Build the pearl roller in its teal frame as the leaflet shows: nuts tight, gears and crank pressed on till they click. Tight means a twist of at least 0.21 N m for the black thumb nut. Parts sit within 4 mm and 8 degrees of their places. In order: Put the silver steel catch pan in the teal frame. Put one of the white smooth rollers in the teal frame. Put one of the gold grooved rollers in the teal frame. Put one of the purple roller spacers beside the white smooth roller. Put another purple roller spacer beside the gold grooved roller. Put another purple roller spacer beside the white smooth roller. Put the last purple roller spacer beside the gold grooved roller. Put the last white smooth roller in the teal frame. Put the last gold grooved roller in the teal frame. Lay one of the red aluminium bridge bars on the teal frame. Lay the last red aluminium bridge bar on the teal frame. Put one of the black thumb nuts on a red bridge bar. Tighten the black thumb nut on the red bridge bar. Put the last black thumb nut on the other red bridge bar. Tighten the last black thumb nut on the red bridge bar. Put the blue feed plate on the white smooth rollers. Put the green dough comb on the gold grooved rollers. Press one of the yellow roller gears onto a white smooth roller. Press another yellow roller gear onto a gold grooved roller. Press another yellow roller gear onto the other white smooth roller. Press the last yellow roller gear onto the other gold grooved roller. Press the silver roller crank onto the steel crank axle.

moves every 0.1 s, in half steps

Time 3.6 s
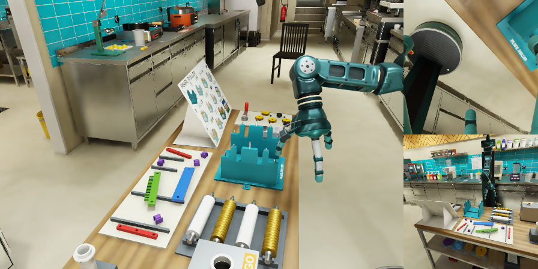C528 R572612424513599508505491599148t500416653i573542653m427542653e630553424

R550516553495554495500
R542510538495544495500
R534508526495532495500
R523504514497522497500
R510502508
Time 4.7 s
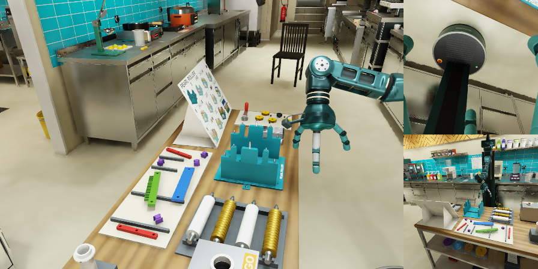C528 R583615434518598497543495590148t500417653i572542653m428542653e642563430

R529510552504540501500t500512500i490494500m510494500
R541514574506554500500t500510500i491495500m509495500
R554514589506566500500t500507500i491495500m509495500
R560514597509576502500t500505500i491495500m509495500
R566516602511580501500t500505500i491495500m509495500
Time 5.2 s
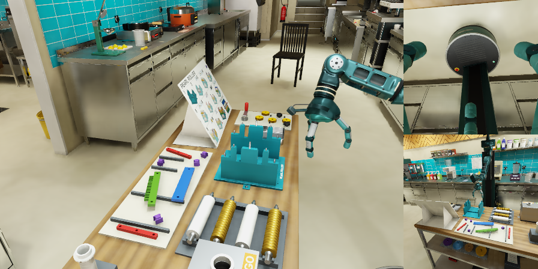C528 R593618451516599494577492563120t500431653i559534653m441534653e656570434

R568516604511580501500t500506500i491495500m509495500
R570514603511580503500t500507500i490494500m510494500
R572514603511582503500t500508500i490494500m510494500
R572512603511582503500t500508500i490494500m510494500
R574512602512580505500t500508500i490494500m510494500
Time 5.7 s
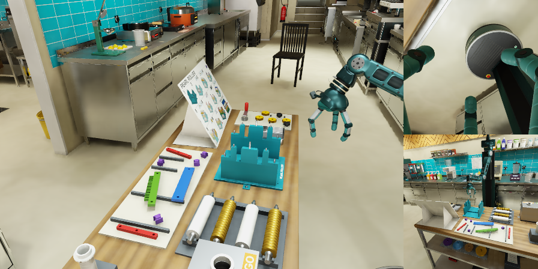C528 R611622478508599493599492494092t500441653i545526653m455526653e671575435

R572510596512576505500t500508500i490494500m510494500
R569510585509570504500t500508500i489494500m511494500
R557508571509560504500t500510500i489494500m511494500
R547506556509546502500t500512500i489494500m511494500
R531504537506530500500t500512500i489493500m511493500
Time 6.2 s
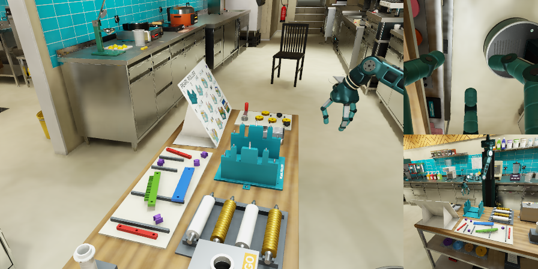C528 R629624501500600499575499433056t500456653i528516653m472516653e677577436

R513502517t500513500i495497500m505497500
R504502505502504499500t500513499i494497499m506497499
Rt500513499
R499500498t500503499i494496498m506496498
Rt500511496i482490492m518490492
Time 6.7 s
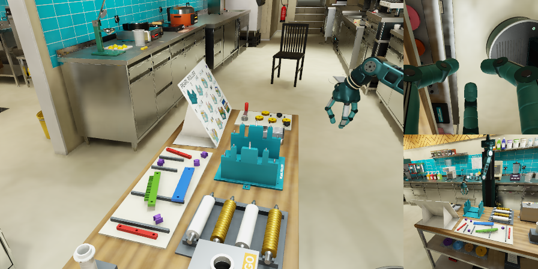C528 R631624504500600500570500429031t500474652i520511652m480511652e678577436

Rt500503500i499500500m501500500
Rt500508498i493496497m507496497 B504500500
Rt500495502i509505504m491505504 B513500499
Rt500499502 B526500499
Rt500498502 B539500498
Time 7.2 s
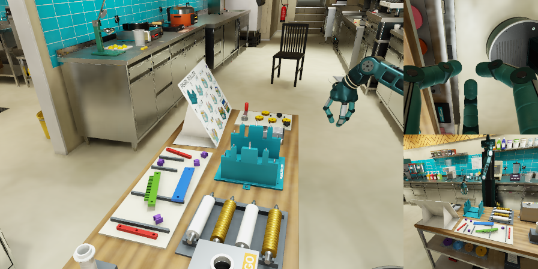C528 R627624504500600500570500429024t500477652i516509651m484509651e673577436

B549500498
B557500498
B563500497
B567500497
B567500497
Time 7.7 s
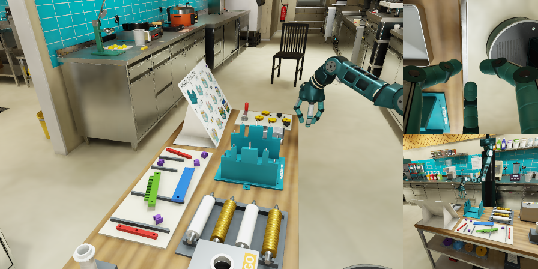C528 R597624508500600500570500428028t500477653i519511652m481511652e643577440

B565500497
B561500497
B554500497
B545500498
B534500498
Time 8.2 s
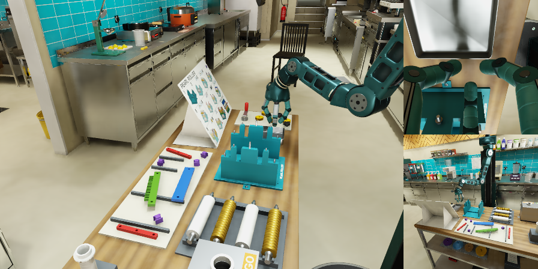C528 R567625512501600500569500428028t500477653i519511652m481511652e614577443

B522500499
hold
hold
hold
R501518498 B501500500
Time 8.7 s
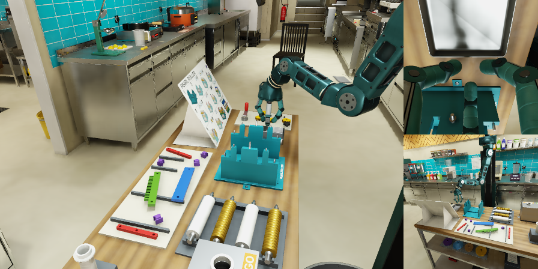C528 R563624513500600500569500427028t500477653i519511652m481511652e608577444

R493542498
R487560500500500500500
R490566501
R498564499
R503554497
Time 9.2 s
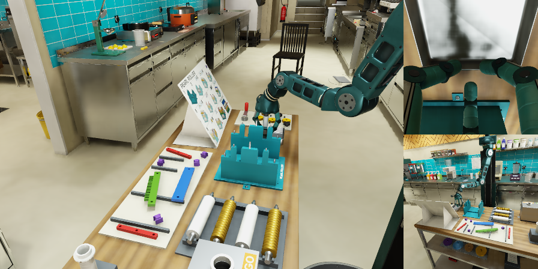C528 R561639513500600500569500427028t500478653i519511652m481511652e607577444

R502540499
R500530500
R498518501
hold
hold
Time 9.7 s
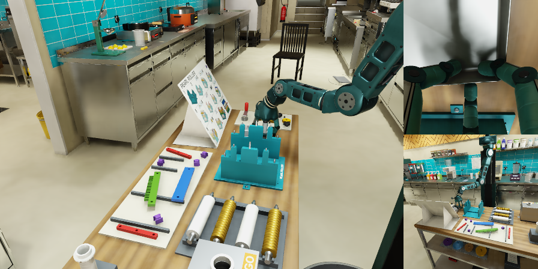C528 R560644513500600501569500427026t500478653i517510651m481511652e607577445

R505508496i504502502
R505504496
R505492496i505503502
R503476497i505503502
R502462499
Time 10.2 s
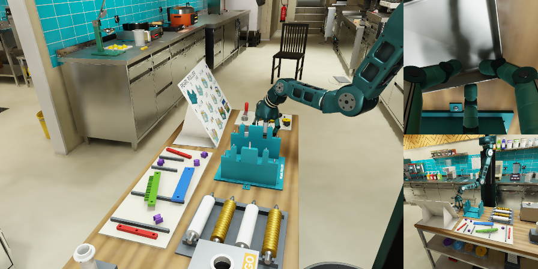C528 R561644513500600500569500427027t500477653i518511652m481511652e607577444

R502460499i504502501
R500472500i502501500
Ri499499499
Ri498499499
Ri498499499
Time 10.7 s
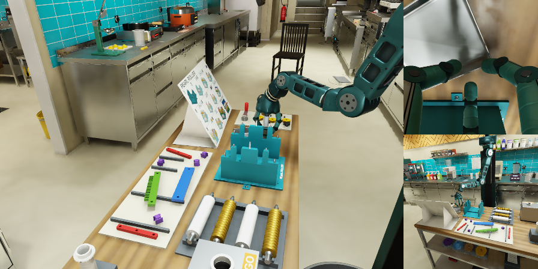C528 R561637513500600500569500427029t500477653i521512653m481511652e608577444

R500496500
R496480501501498502500
R489462503501496502500
R476448505500492500500
R466446504500490500500
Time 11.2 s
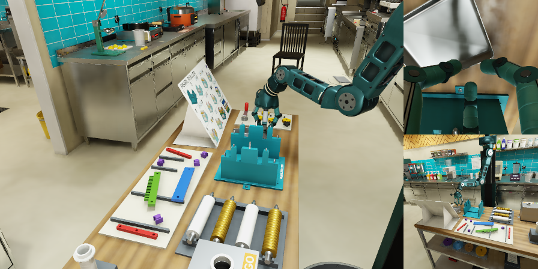C528 R558630513499600501571501429028t500477653i520511652m481511652e607577445

R464460505500490500500
R468478505499490498500
R482492503498494499500
hold
hold
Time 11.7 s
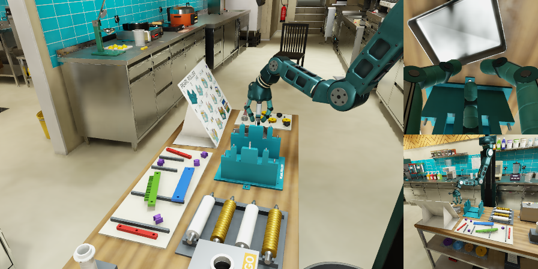C528 R552625514500600500575500434028t500477653i520511652m481511652e603574449

hold
hold
R498512494500486500500
R495526489500470500500
R493546485502458499500
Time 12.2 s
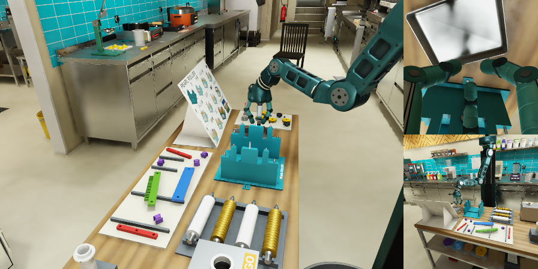C528 R552627513500600500581500442028t500477653i520511652m481511652e603574448

R495560483502454499500
R498568486500466500500
R498568492500482500500
R498556499
R498538499501498502500
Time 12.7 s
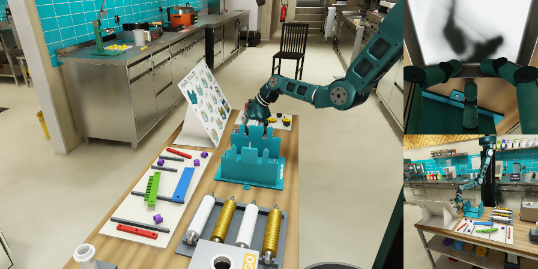C528 R551643510501600500593500464028t500477653i520511652m481511652e603574450

R500518500
hold
R502502499500500500500
hold
R500500500
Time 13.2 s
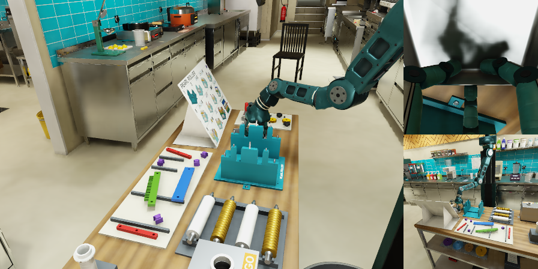C528 R551646510500600500593500464028t500477653i520511652m481511652e603574450

Rt500503500i498499500m502499500
Rt500505500i496498500m504498500
Rt500505500
Rt500505500i496498500m504498500
Rt500505500i496498500m504498500
Rt500505500i496498500m504498500
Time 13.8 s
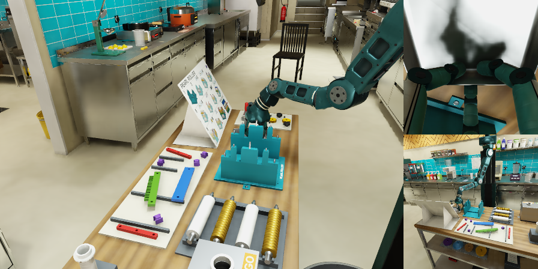C528 R551646510500600500593500464017t500484653i515509652m485508652e603574450

Rt500505500i496498500m504498500
Rt500505500i496498500m504497500
Rt500505500i496498500m504497500
Rt500505500i496498500m501500500
Rt500505500i496497500
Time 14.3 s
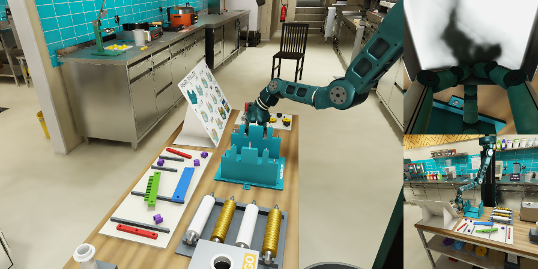C528 R551646510500600500593500464005t500491653i510506653m489506653e603574450

Ri496497500
Rt500501499i495497500
Rt500507496i493496496m509495496
Rt500519489i479488484m523487485
Rt500529480i468482470m534480472
Rt500525483i472484475m529483476
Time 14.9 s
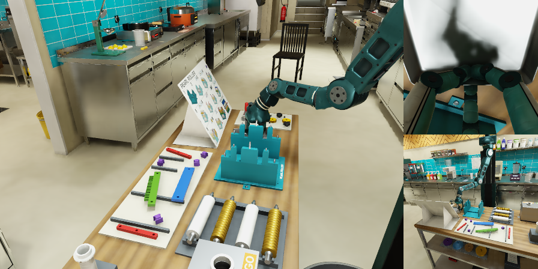C528 R551646510500600500593500464000t500494652i506503652m491505652e603574450

Rt500523485i475485479m527485479
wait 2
R500474500
R500444500501496502500
R499416496504486505500
R498398492509474508500t500524484i473485477m528484478
